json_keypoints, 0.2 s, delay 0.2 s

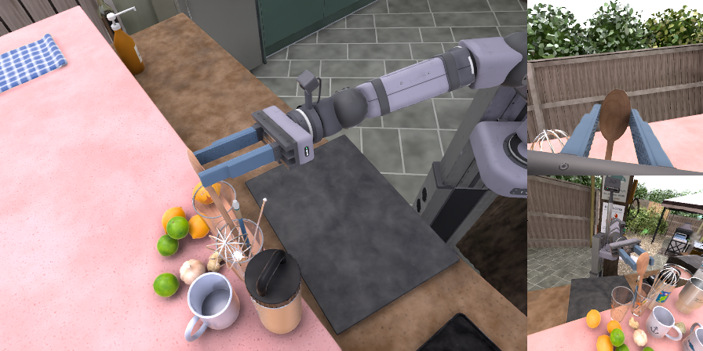R 369 -713 499, 55 -83 5, -80 -54 -26, 47. Camera 677 -540 928, -56 -14 -81, -11 99 -10
{"arm": {"points": [302.8, -613.0, 492.1, 395.6, -694.7, 507.4, 342.3, -731.2, 489.9]}}

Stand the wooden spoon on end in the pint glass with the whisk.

{"arm": {"points": [305.0, -612.1, 468.3, 394.5, -696.1, 480.8, 349.3, -727.2, 465.3]}}
